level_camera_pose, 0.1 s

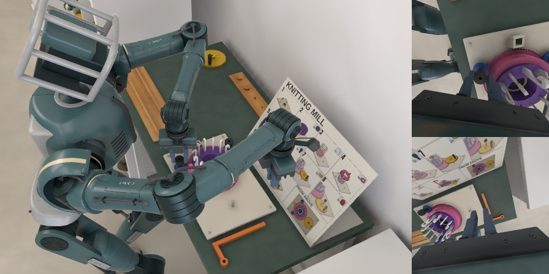R 174 922 677, 0 100 0, 29 0 -96, 14. L -87 1073 870, 0 100 0, 100 0 4, 28. Base. Camera 1143, 0 74 67, 100 0 0
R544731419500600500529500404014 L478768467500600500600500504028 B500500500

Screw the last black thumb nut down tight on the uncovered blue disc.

R544730419500600500529500404014 L478768467500600500600500502000
